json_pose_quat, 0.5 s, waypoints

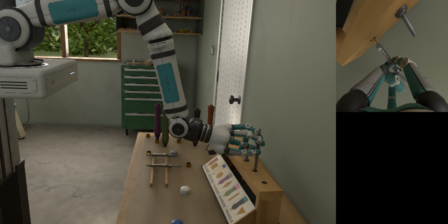R 787 -36 1062, 96 -16 -24, 23 -6 97, 54, tips 0 28 100, 11 -2 149, 23 31 146, -23 31 146, -10 -2 149. Base. Camera 494 -889 1418, 1 96 -27, 100 -1 3
{"arm": {"position": [0.787, -0.036, 1.062], "rotation": [0.466, 0.604, 0.504, 0.404], "gripper": 0.054, "thumb": [0.000, 0.028, 0.100], "index": [0.011, -0.002, 0.149], "middle": [0.023, 0.031, 0.146], "ring": [-0.023, 0.031, 0.146], "little": [-0.010, -0.002, 0.149]}, "base": [0.000, 0.000, 0.000]}

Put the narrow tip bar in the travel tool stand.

{"arm": {"position": [0.786, -0.036, 1.019], "rotation": [0.466, 0.604, 0.505, 0.404], "index": [-0.002, -0.001, 0.142], "middle": [0.023, 0.032, 0.147], "ring": [-0.023, 0.032, 0.147], "little": [0.002, -0.001, 0.142]}}
